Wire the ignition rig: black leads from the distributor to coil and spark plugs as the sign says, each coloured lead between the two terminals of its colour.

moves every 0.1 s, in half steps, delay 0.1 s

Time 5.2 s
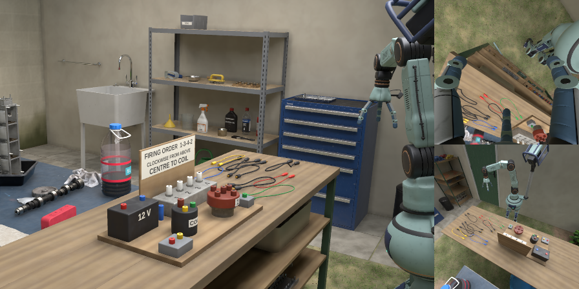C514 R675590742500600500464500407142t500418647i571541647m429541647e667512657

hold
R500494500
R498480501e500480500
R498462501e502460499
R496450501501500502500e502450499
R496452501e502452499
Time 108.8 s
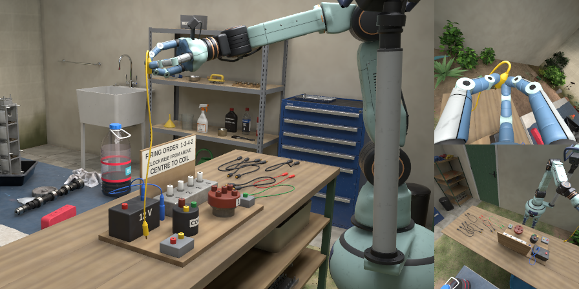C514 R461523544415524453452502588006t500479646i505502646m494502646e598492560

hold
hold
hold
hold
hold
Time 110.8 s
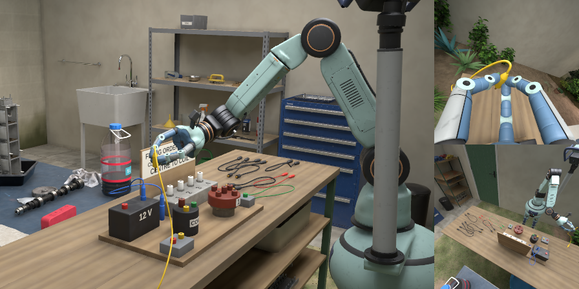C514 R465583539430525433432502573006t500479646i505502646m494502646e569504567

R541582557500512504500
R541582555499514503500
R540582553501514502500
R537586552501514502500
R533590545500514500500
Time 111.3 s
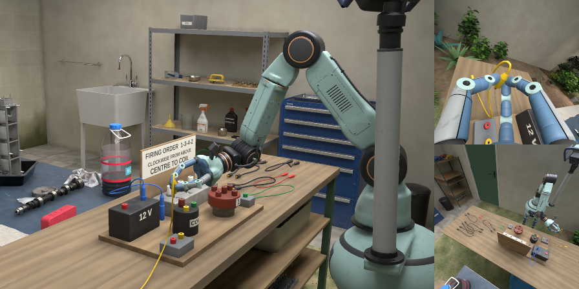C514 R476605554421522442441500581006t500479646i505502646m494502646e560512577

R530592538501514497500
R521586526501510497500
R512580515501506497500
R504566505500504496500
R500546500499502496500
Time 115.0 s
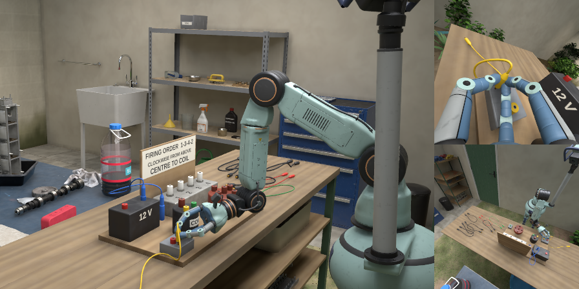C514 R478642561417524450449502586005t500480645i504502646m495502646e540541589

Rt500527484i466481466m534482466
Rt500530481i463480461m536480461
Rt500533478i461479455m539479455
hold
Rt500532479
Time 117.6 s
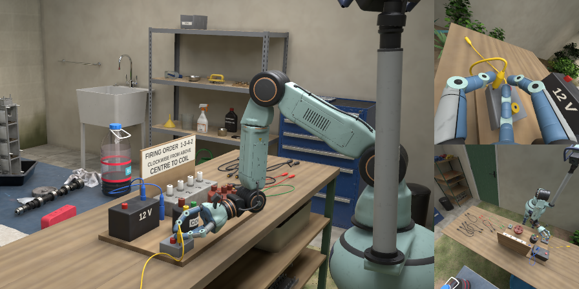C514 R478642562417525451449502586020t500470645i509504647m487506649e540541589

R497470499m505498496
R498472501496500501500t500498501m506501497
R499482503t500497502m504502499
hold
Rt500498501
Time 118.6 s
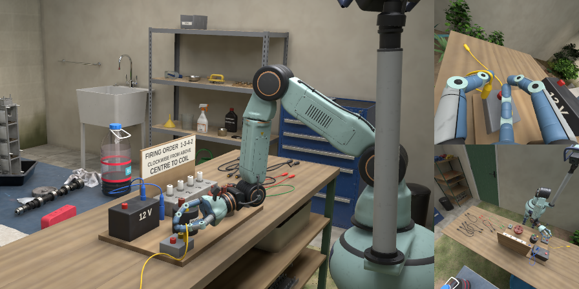C514 R478636562417523450449503586019t500467646i509504647m491504647e542536588

R484494470514500480500
R479492457519500471500
R474496450522500463500
R468502450523500461500
R463508454525498460500
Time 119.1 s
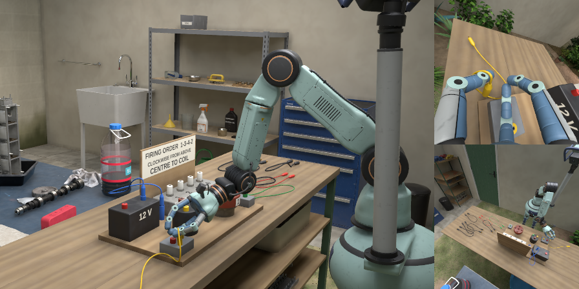C514 R472636552425549455450502586019t500467646i509505647m491504647e546525576

R460516458525498460500
R462520463524500463500
R469520476520502469500
R475518484515502477500
R477516485512500480500
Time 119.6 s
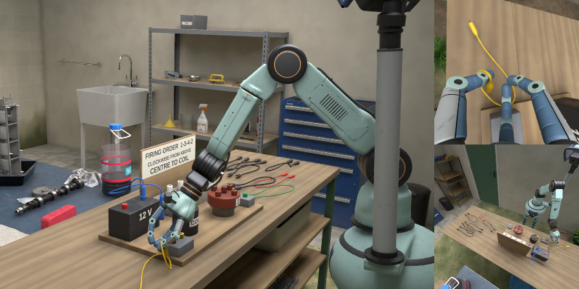C514 R463642543447579468450501586019t500467646i509505647m492504647e547521562

R477514485512500480500
R476516483512500480500
R476516483512500480500
R479518485514500480500
R477520485515500477500
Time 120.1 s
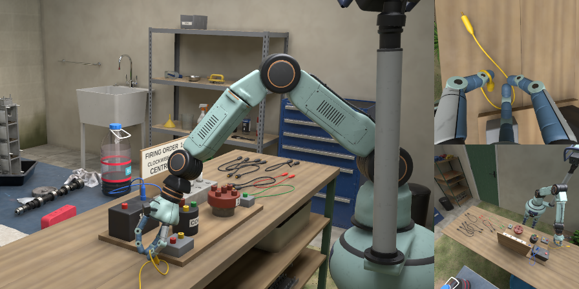C514 R457646538463590477449501586019t500467646i509505647m491504647e541527557

R474524482516500475500
R472524483516500475500
R475520486514500480500
R484512493510500487500
R492504497506500493500
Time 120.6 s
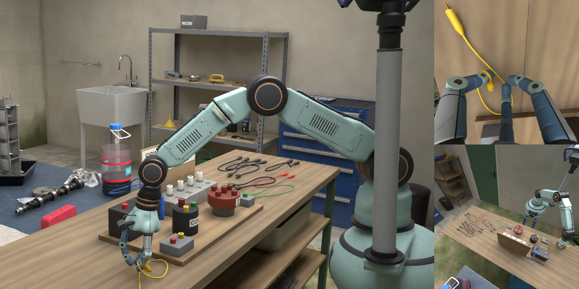C514 R451652535483598490449500586019t500467646i509505647m491504647e533541550

hold
hold
hold
hold
Rt500490500
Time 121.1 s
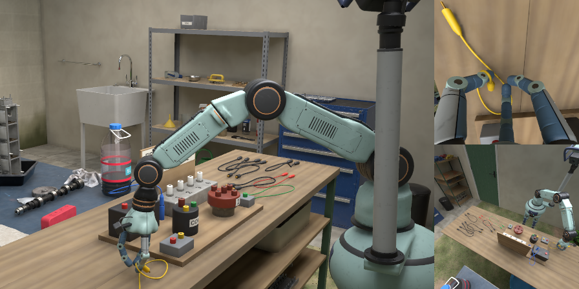C514 R450652535485599492449500586019t500467646i509505647m492504647e531543549

Rt500481500
hold
hold
hold
hold
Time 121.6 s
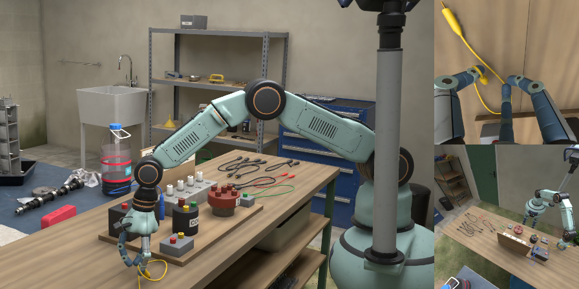C514 R450652535485599492449500586032t500448647i509505647m492504647e531543549

hold
hold
hold
R507502506
R514504514
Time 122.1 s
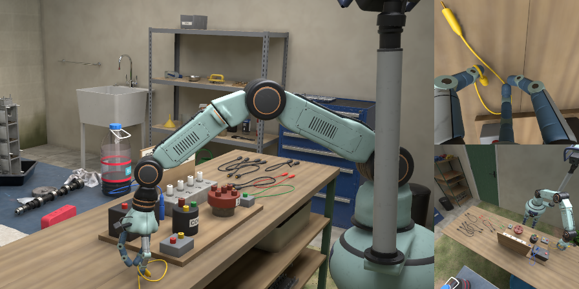C514 R450652535485599492449500586032t500448647i509505647m492504647e531543549

R516504519
R517504521
R515502516
R511502511
R507502506
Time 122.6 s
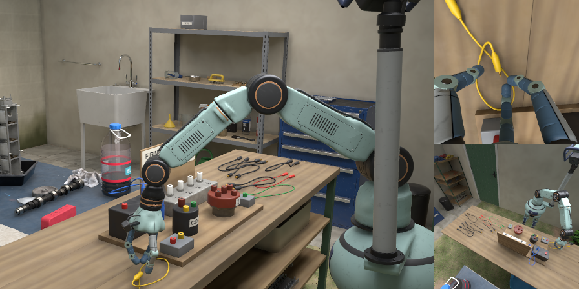C514 R454653539485598491449500586032t500448647i509505647m492504647e533540551

hold
hold
hold
hold
hold
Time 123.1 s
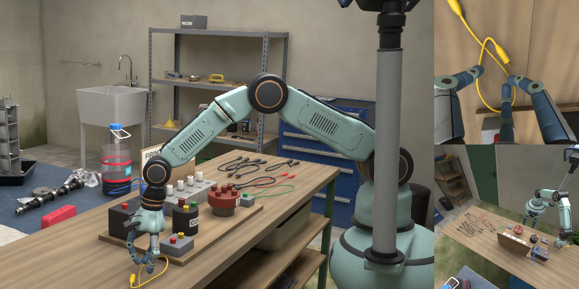C514 R455653540485599492449500586032t500448647i509505647m492504647e533539552

hold
Rt500503500
Rt500518500
hold
hold
hold
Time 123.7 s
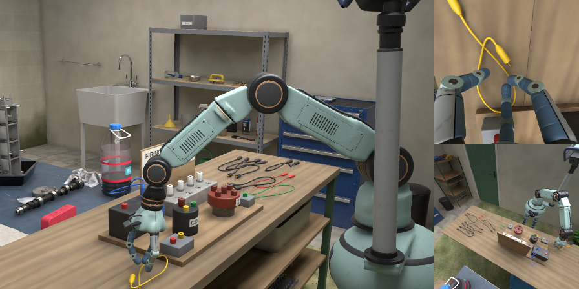C514 R455653540485599492449500586023t500462647i509505647m492504647e533539552

hold
hold
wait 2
R492496490502492499500
R486494482501482497500
R486494482504468494500
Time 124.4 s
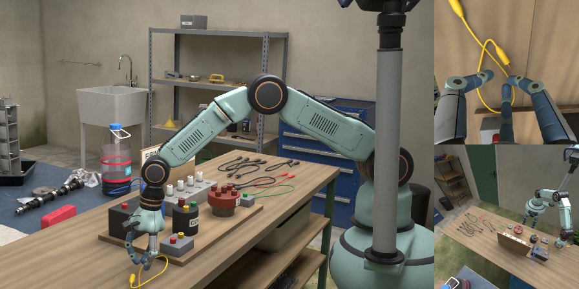C514 R454653538486599492446499584020t500466646i509505647m492504647e533540551

R490496487506456493500
R491498488508450493500
R492496490508450493500
R494496490509452495500
R494498490509450495500
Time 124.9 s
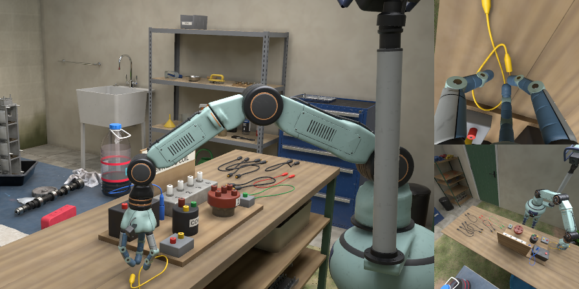C514 R452652535496600494416500554020t500466646i509505647m491504647e530547548

R494498490509452495500
R492496490509452496500
R491496488510456498500
R490496485508466499500
R487494477504480500500
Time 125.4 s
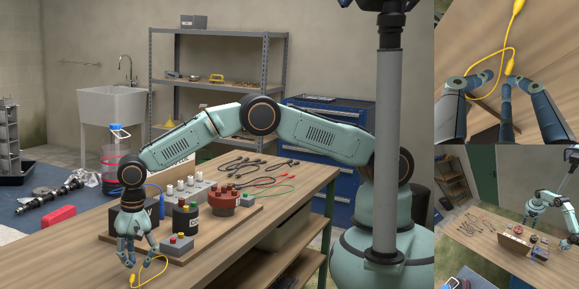C514 R450651532500600502401500513020t500466646i509505647m492504647e528552544

R483492472
R489494483500500500500
hold
R499500498
hold
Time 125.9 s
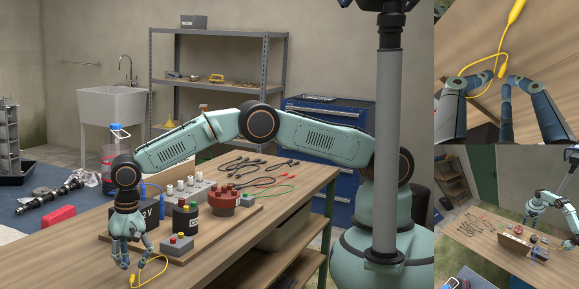C514 R447649528500600503400500507020t500466646i509505647m492504647e527556541

R500500500
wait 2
R500512500500494500500
R497526499500490500500
R497536497500486500500
R499538498500484500500
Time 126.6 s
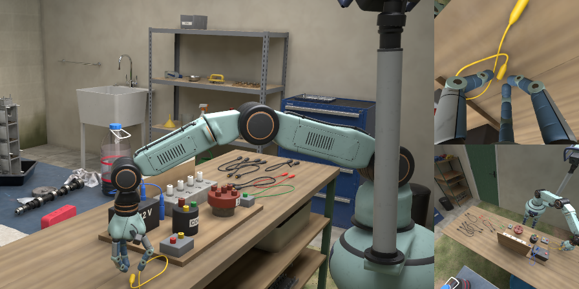C514 R447652528500600503400500504020t500466646i509505647m492504647e526558541

R499530498498486501500
R500522500497490499500
R500512500
hold
hold
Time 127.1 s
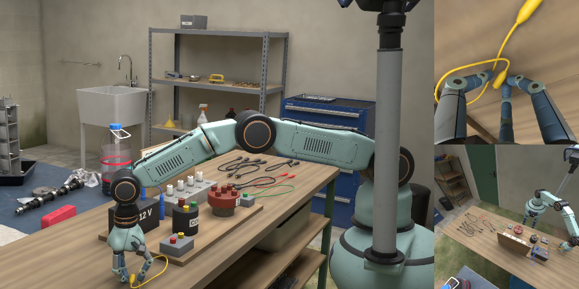C514 R446659528500600502400500493020t500466646i509505647m492504647e525563541

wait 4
R500504500t500505500i495497499m504498500
R500508500
Rt500505500i495498500m505498500
Rt500501500i494498500m506497500
Rt500499500i494497499m506497499
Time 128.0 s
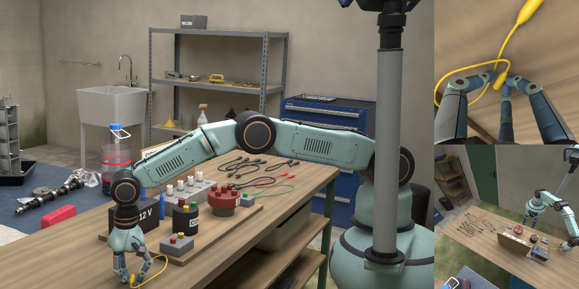C514 R447660528500600502400500493014t500469647i506503647m493503648e525563541

Rt500504499i494498496m506498496
R501508502t500512497i485494490m515493490
Rt500519493i477489482m523489482
Rt500521491i471486477m529486477
hold
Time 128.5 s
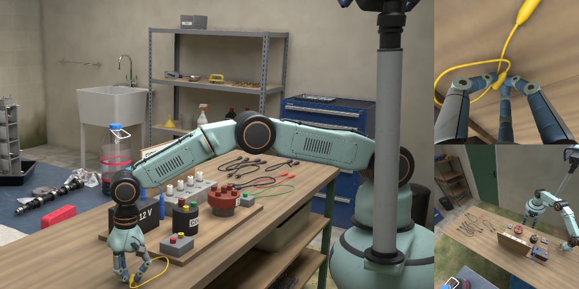C514 R446660528500600502400500493007t500475645i505500647m495500647e525563541

hold
R500476500
R503446503494504500500
R509428512479514502500
R514432525467524502500
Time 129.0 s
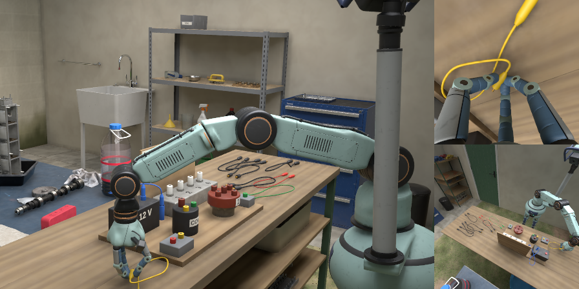C514 R447654528500600500400500494006t500477645i505500647m495500647e526559542

R520440535458528503500
R527452541457530504500
R529464542458530508500
R531472542459528510500
R531476542458528512500
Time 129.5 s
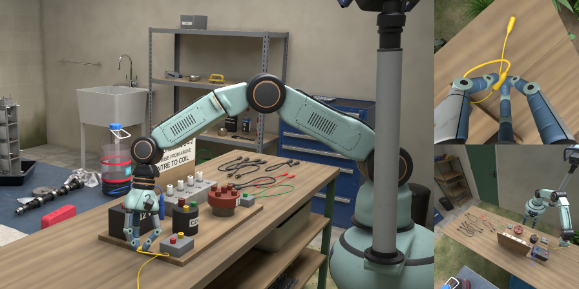C514 R453639536490593466402497520006t500477645i505500647m495500647e534538558

R529478542461528515500
R529480542462528517500
R530484540462528519500
R532486539463528521500
R532488539464528523500
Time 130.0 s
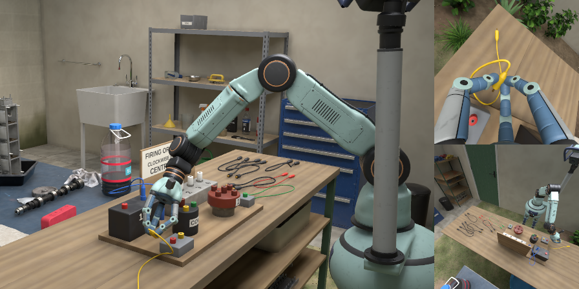C514 R461633546464572440412496547006t500477645i505500647m495500647e543527572

R531488542464528525500
R532488543468528528500
R534488543468530529500
R534490543469528531500
R536492548472528532500
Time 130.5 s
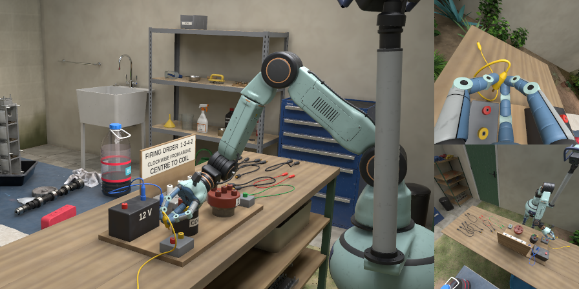C514 R469629557434539436429495570006t500477645i505500647m495500647e547527583

R540496553474528534500
R540506553481524529500
R536518548485518523500
R522532528
R507538508498502505500
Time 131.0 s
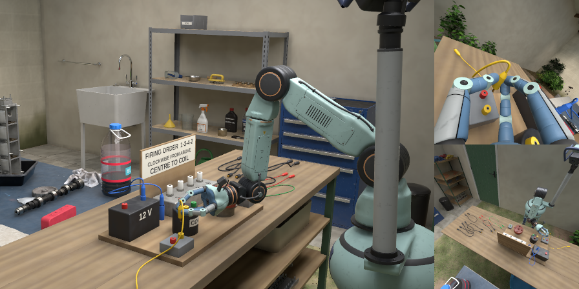C514 R479628572414506450449494586006t500477645i505500647m495500647e545539596

R502526499
R499510498
hold
hold
R500500500
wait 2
R497512508497500499500
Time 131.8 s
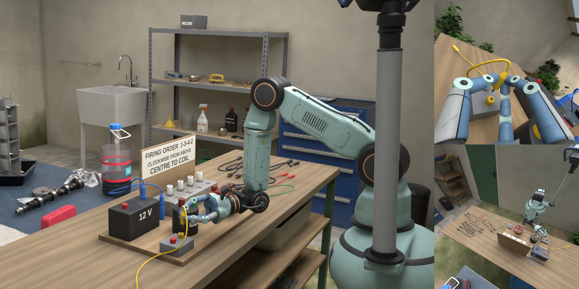C514 R480633573413503450450494587006t500477645i505500647m495500647e543546599

R492522514495500498500
R494522511495500498500
R498516505495500498500
R501510502
hold
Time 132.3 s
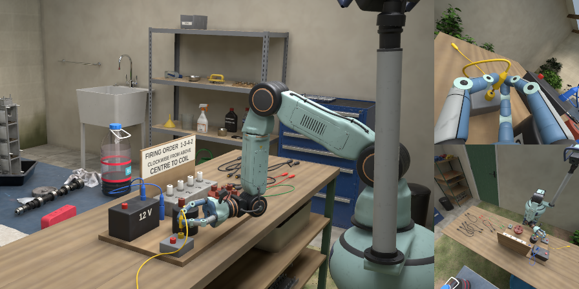C514 R479638575413503450450498587006t500477645i505500647m495500647e541550601

hold
hold
R497504499
R495508498503500501500
R497512499
R500512500
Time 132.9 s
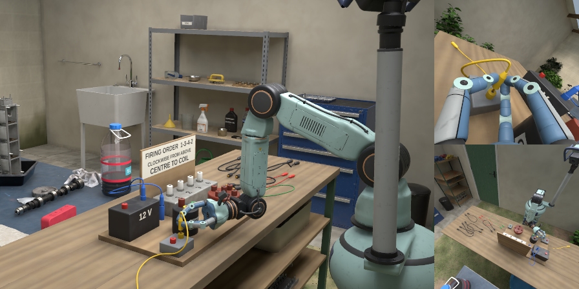C514 R478639575413503450450497587006t500477645i505500647m495500647e541551601

R500512500
R500500500
hold
hold
hold
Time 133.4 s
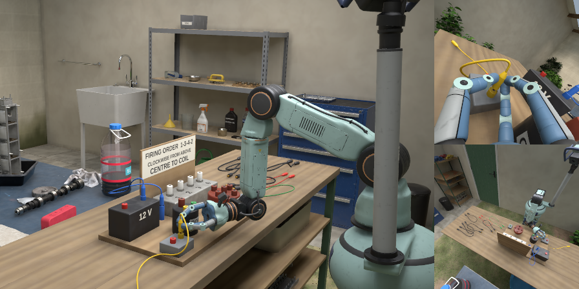C514 R478640575413503450450497587006t500477645i505500647m495500647e541552601

hold
hold
Rt500519491i471486475m529486475
Rt500529483i461481459m539481459
R501500502t500532480i459479453m541480453
R501504502
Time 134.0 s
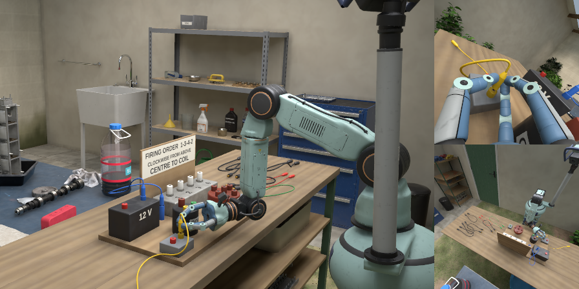C514 R478640575413503450450497587006t500477645i505500647m495499647e541552601

R502508499i459479453
R502512499
R500516500m541479453
R500518500t500530482
R500520500i458479452
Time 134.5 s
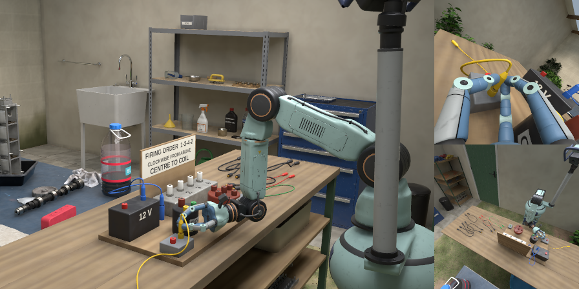C514 R479641575413502450450497587005t500478644i505500647m496500647e540554602

R500524500
hold
hold
R498508501
R498502501
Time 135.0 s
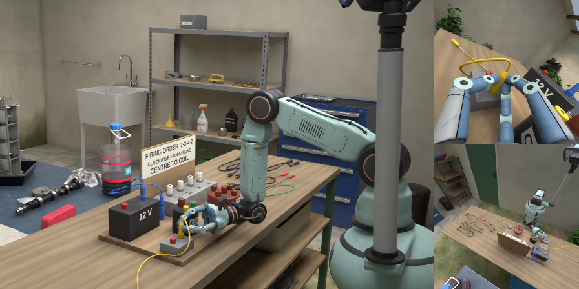C514 R479643575413502450450497587005t500478644i506500647m497500646e540556602

R498502501
hold
hold
Rt500495499i484494488m514495489
Rt500481500i504505500m495506500
Rt500480499m496506500
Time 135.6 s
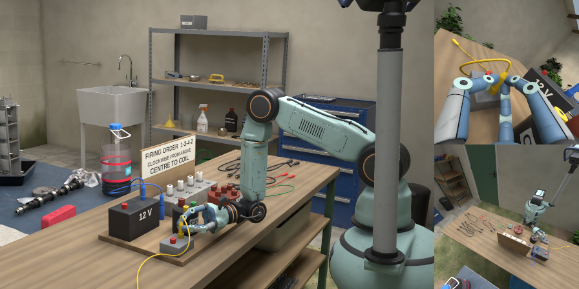C514 R479642575413502450450497587006t500476644i505499647m496499647e540555602

Rt500485500
Rt500501501
Rt500507502
Rt500508502
hold
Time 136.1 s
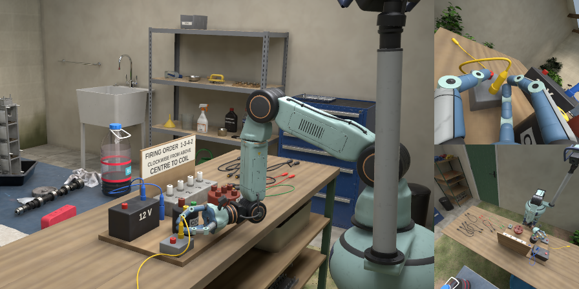C514 R479643575413503450450497587022t500462645i509504647m492505647e540555602

Rt500502501
hold
hold
hold
R524494517498506494500
R546486529496512491500
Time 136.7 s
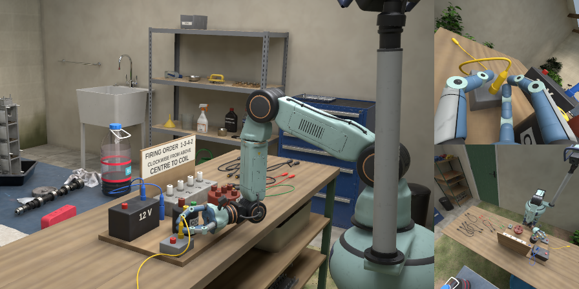C514 R479643576413503451451497587020t500466646i509505647m492505647e540555602

R543458518503502497500
R529434497513490506500
R510428481523478515500
R494438474529470521500
R487448471533466524500
